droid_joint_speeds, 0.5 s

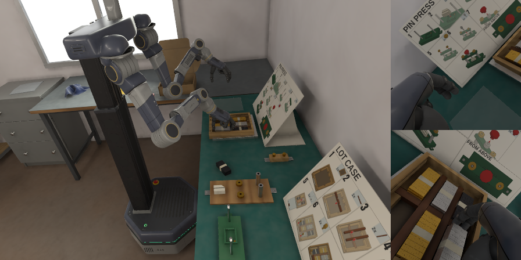R joints 32 36 -95 93 7 -72 71, 446 -13 43, -6 9 -99, 100 0 -6, 74, tips 16 3 124, 24 92 126, 6 92 125, -10 43 56, -22 42 50. L joints -25 26 62 113 9 -100 -51, 452 288 182, 4 -1 -100, -97 26 -5, 83, tips 15 2 124, 24 -96 126, 6 -96 125, -10 -40 66, -22 -39 60. Torso joints 662. Base. Camera 441 -1094 782, -11 82 -56, 99 5 -12

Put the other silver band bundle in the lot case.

[-0.15, -0.02, -0.03, -0.07, -0.22, -0.10, 0.11, 0.38, -0.002, 0.000, 0.000, 0.000, 0.000, 0.000, 0.000, 0.000, 0.000, 0.000, 0.000, 0.000, 0.000, 0.000, 0.000, 0.00, 0.00, 0.00, 0.00, 0.00, 0.00, 0.00, 0.14, 0.000, 0.000, 0.000, 0.000, 0.000, 0.000, 0.000, 0.000, 0.000, 0.000, 0.000, 0.000, 0.000, 0.000, 0.000, 0.000, 0.000, 0.000, 0.000]
